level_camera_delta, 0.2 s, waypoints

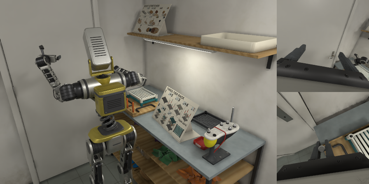R -262 709 1952, -20 81 55, 94 0 35, 15. L -660 339 1548, -9 7 99, 99 7 8, 110. Base. Camera 914, -1 38 92, 100 3 0

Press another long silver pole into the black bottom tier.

R500454500500500500485 L500500500
